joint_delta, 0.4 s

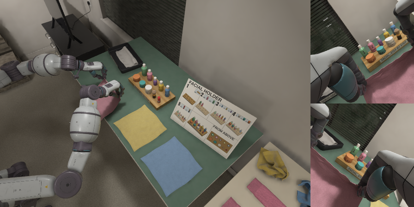R joints 105 31 -55 90 37 -70 39, 967 -94 128, 28 5 -96, 95 16 29, 0, tips 20 45 154, 26 61 154, 6 63 155. L joints 112 35 -66 90 43 -64 43, 968 104 129, 28 -5 -96, -94 17 -29, 0, tips 17 -45 151, 26 -60 154, 6 -58 153. Torso joints 279. Base. Camera 683 -863 1054, 37 48 -80, 79 -61 -1

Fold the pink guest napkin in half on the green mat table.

R491457488381495568454500t504528490i502484494m501493497 L482452488381500568453500t507483495i502516494m501505498 B500500500
